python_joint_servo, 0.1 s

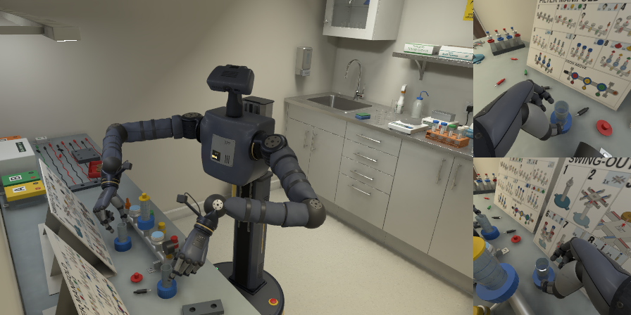R joints 83 42 -89 97 -107 40 -117, 602 -54 81, -9 53 -84, 99 17 0, 27, tips 15 18 124, 15 76 125, 6 44 74, -10 40 66, -21 39 60. L joints 59 55 -58 106 38 -68 100, 637 261 81, 35 -42 -84, -77 -64 0, 26, tips 15 -18 124, 15 -76 125, 6 -43 74, -10 -40 66, -21 -39 59. Torso joints 636. Base. Camera 1217 929 793, -73 -57 -38, -63 78 4
right.servo_j([1.456, 0.735, -1.562, 1.699, -1.863, 0.699, -2.048])
right.gripper.move(0.027)
right.move_thumb(0.015, 0.018, 0.124)
right.move_index(0.015, 0.076, 0.125)
right.move_middle(0.006, 0.044, 0.074)
right.move_ring(-0.010, 0.040, 0.066)
right.move_little(-0.021, 0.039, 0.060)
left.servo_j([1.028, 0.965, -1.017, 1.849, 0.665, -1.188, 1.737])
left.gripper.move(0.026)
left.move_thumb(0.015, -0.018, 0.124)
left.move_index(0.015, -0.076, 0.125)
left.move_middle(0.006, -0.043, 0.074)
left.move_ring(-0.010, -0.040, 0.066)
left.move_little(-0.021, -0.039, 0.059)
torso.move(0.636)
base.move(0.000, 0.000, 0.000)

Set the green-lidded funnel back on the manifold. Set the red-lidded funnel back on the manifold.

right.servo_j([1.427, 0.709, -1.571, 1.693, -1.924, 0.680, -2.002])
right.gripper.move(0.029)
right.move_thumb(0.015, 0.016, 0.124)
right.move_index(0.015, 0.077, 0.125)
left.servo_j([1.005, 0.933, -1.029, 1.823, 0.622, -1.170, 1.754])
left.gripper.move(0.028)
left.move_thumb(0.015, -0.017, 0.124)
left.move_little(-0.021, -0.039, 0.060)
